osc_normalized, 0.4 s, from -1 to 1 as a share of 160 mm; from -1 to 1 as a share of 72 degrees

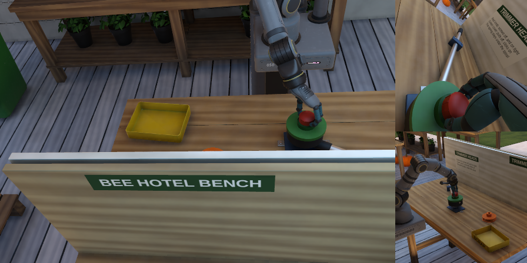R 511 48 123, 0 -3 -100, 74 67 -2, 38, tips 11 14 104, 18 65 105, 3 65 105. Base. Camera 1263 -109 918, -65 -16 -74, -9 99 -13

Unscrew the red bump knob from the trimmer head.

[0.002, -0.005, 0.003, -0.001, 0.002, 0.663, 0.42, 0.000, 0.000, 0.000, 0.000, 0.000, 0.000, 0.000, 0.000, 0.000, 0.000, 0.000, 0.000]
